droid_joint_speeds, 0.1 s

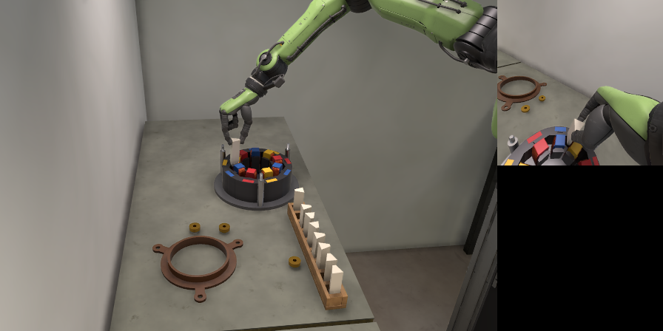R joints -48 109 82 11 126, 494 -516 156, 8 23 -97, 98 -20 4, 7, tips 15 31 124, 16 60 125, 7 45 63, -10 43 56. Torso joints 785. Base. Camera 927 509 725, -36 -78 -50, -91 41 2

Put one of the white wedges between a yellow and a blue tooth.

[0.00, 0.00, 0.01, -0.01, 0.00, 1.00, 0.000, 0.000, 0.000, 0.000, 0.000, 0.000, 0.000, 0.000, 0.000, 0.000, 0.000, 0.000, -0.019, 0.000, 0.000, 0.00]
